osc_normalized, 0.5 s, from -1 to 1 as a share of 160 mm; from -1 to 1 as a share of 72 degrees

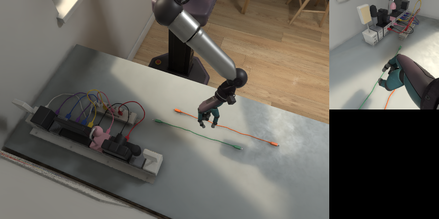R 575 345 879, 47 32 -83, 31 -93 -19, 12, tips 15 28 124, 15 66 125, 6 44 74, -10 40 65, -21 39 60. Base. Camera 969 316 1797, -39 -17 -90, -37 93 -1

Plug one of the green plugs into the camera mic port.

[-0.012, 0.583, -0.069, -0.063, -0.072, 0.609, 0.75, 0.000, 0.000, 0.000, 0.000, 0.000, 0.000, 0.000, 0.000, 0.000, 0.000, 0.000, 0.000, 0.000, 0.000, 0.000, 0.000, 0.000, 0.000]
